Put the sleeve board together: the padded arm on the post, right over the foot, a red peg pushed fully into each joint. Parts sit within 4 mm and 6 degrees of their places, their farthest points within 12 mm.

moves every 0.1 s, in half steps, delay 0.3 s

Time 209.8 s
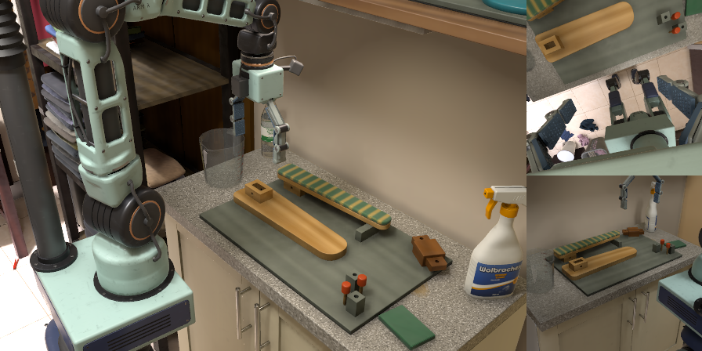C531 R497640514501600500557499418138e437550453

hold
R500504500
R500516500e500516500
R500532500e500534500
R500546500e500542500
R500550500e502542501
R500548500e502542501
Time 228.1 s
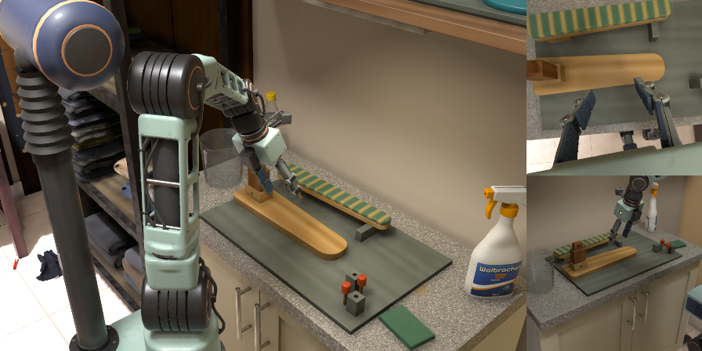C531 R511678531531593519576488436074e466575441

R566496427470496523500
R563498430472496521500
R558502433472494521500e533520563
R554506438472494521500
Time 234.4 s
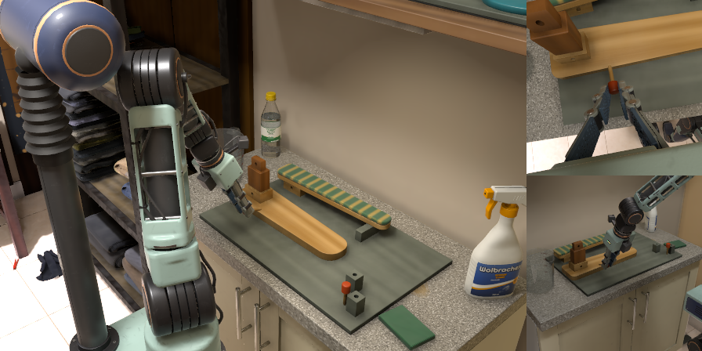C531 R486696543536589527570494429017e457578455

R499506532521504486500
R510500517514504491500
R512498507
hold
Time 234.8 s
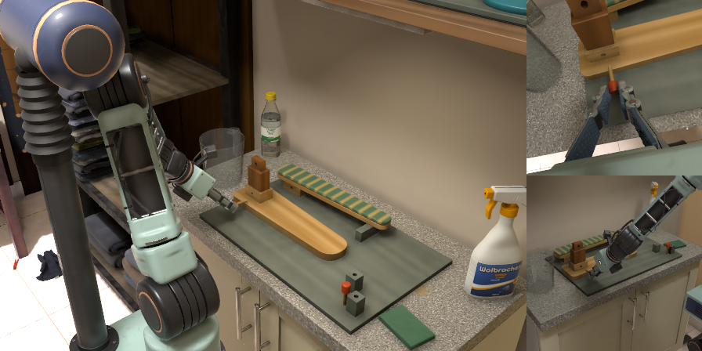C531 R475702556552574543566498424017e440585465

hold
hold
R502496504498498499500
R502494507497496500500
R506496509
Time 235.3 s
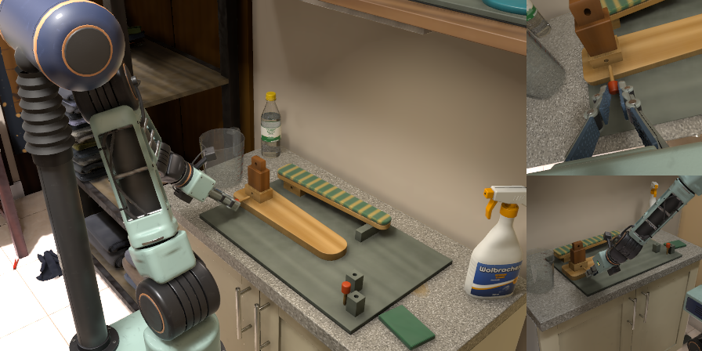C531 R476702557554571546564500423017e436587466

R510500510
R512500511
R513500510
R513500510
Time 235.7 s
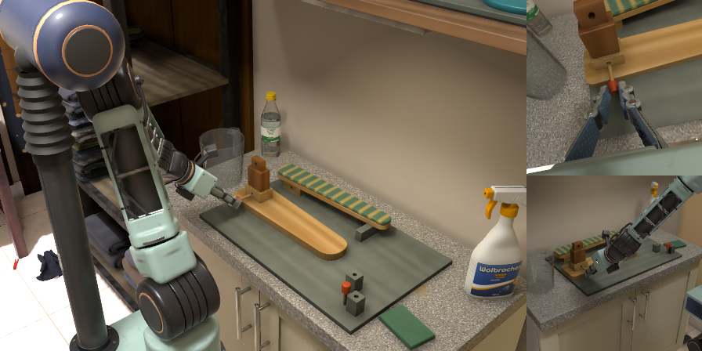C531 R477701559553571546566499425017e437587466

R513500510
hold
hold
R502500501
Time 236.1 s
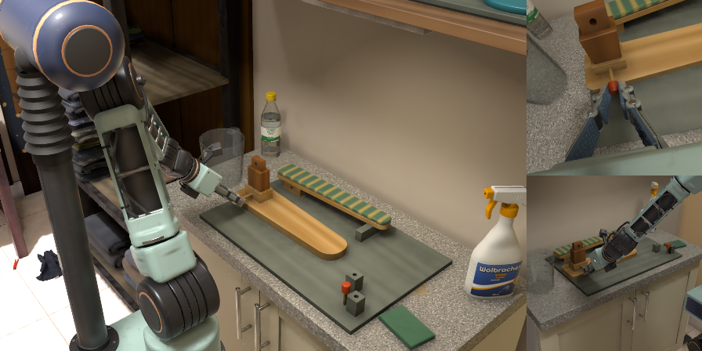C531 R480701561553571546566499425017e438587468

hold
R502500501500500500517
hold
hold
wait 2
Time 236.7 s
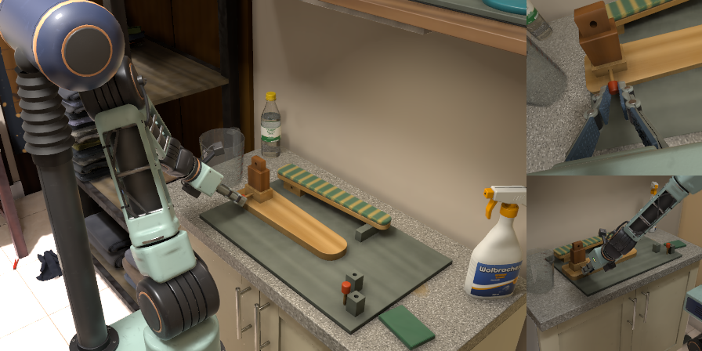C531 R480701561553571546566499425017e438587468

hold
R492490494497498500540
R484478485494494501540
R477466480489486502540
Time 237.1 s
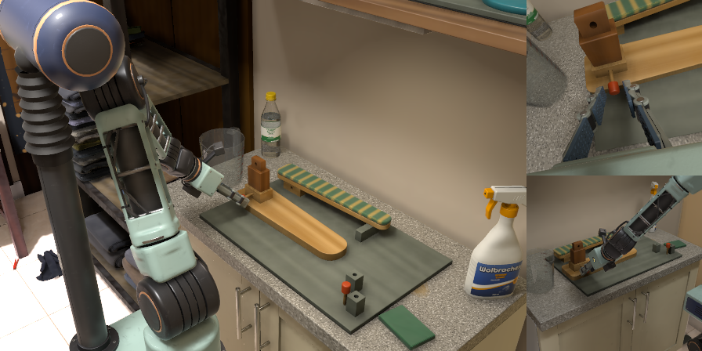C531 R481701561553571546566499425034e438588468

R475464483483480502540
R482468491478476503540
R490474500475474503540
R495478504473472502540
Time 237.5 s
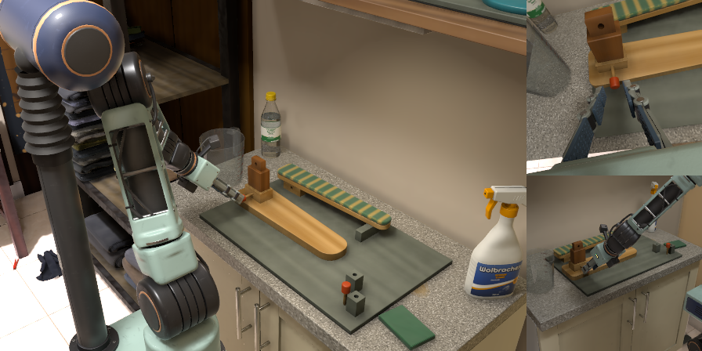C531 R477696559550574545570497428034e442584464

R494480505473472502540
R492478504473472502540
R493478502476472502531
R495478504476470502500
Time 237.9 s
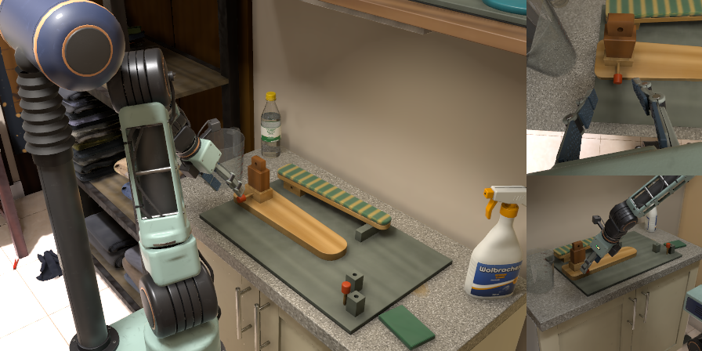C531 R475690558541582540582486445067e451580459

R495480504473470502500
R494480505473472502500
R494478505475472503500
R495476504476470502500
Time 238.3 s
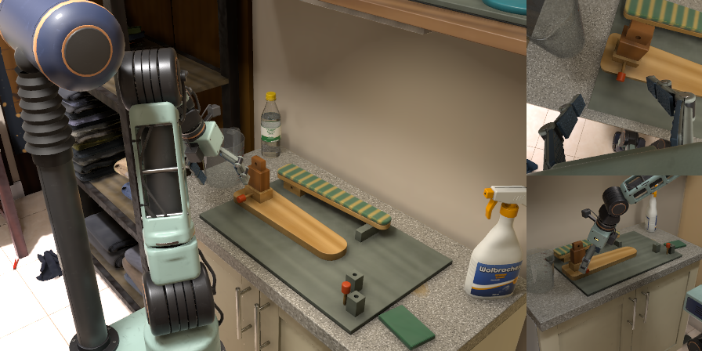C531 R473684559531590530593478470112e456580460

R495478504476472502500
R495480506473472502500
R500480510473472502500
R508482516476472502500
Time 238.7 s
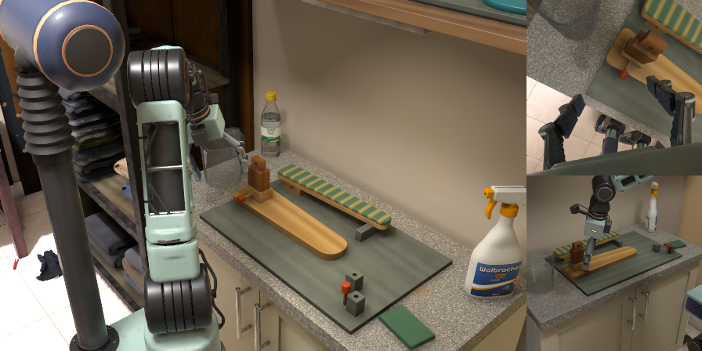C531 R472680560525595520597476492112e459581464

R513484522476472502500
R518488529476472502500
R521490536476472502500
R527492541476472502500
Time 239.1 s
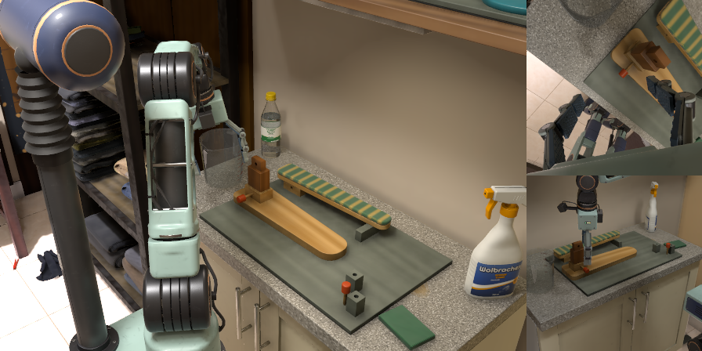C531 R472676562521598506596479517112e460586473

R531496541476474502500
R532506534479476502500
R528516526482478501500
R527526518486482499500
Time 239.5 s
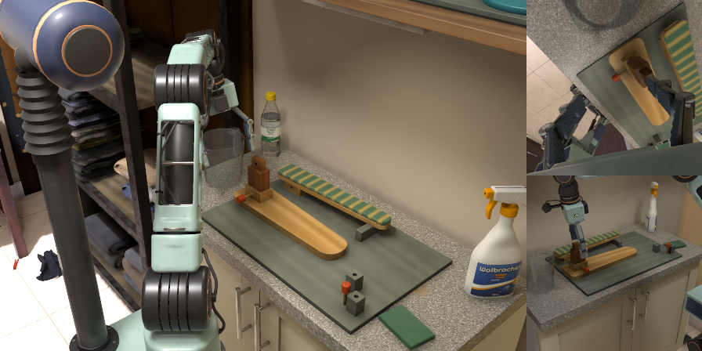C531 R478673571519598490589487543112e463596488

R524536511488486499500
R520546500490490500500
R519554492493492500500
R516562485496494499500
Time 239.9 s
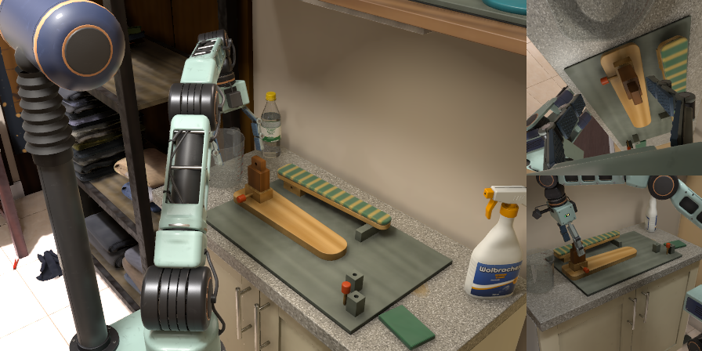C531 R484677576521596479582495558112e466610501

R516564482497496500500
R516562482497496500500
R513560482497496500500
R510544487497498500500
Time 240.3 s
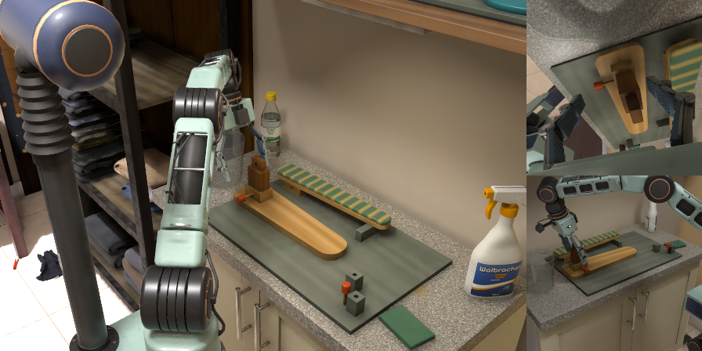C531 R488688574522594475578498562112e468613504

R506526492497498500500
R502512497
hold
R500500500
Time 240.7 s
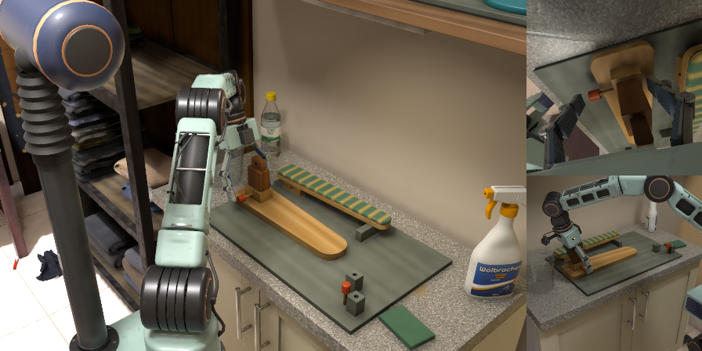C531 R490700570522594474577500564112e470613504

hold
R500500500502500501460
R502500501503500500460
R503500502503502500460
R510498507500502500460
R515496514500500500465
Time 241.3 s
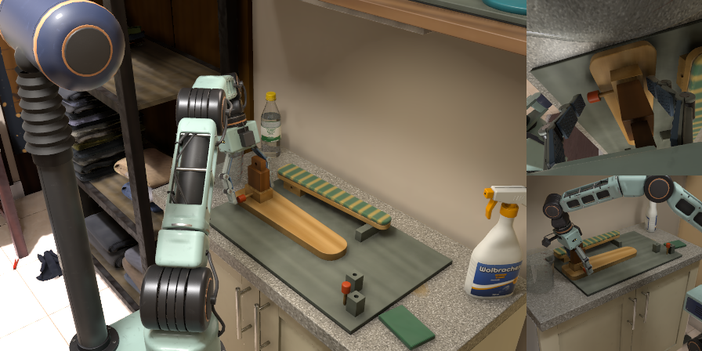C531 R491702570522594474576500565111e470614504

R511498508
R505500504
hold
hold
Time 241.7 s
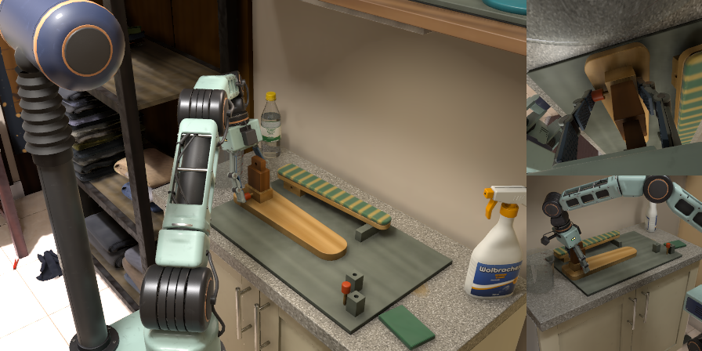C531 R493701572523594475577499564070e471615504

hold
R500502500499500502519
hold
hold
R500498500500500500500
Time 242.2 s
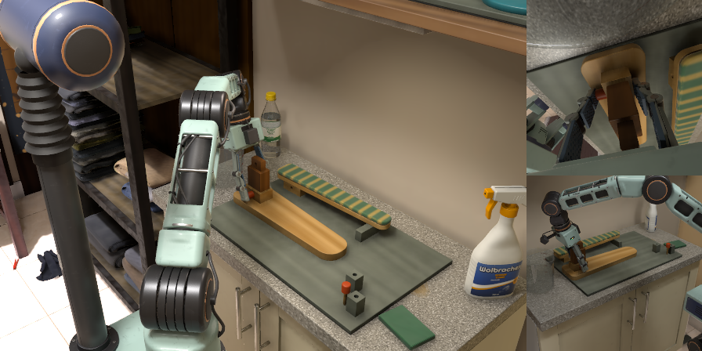C531 R493701573522594475577499564063e471615505

hold
R500500500
hold
hold
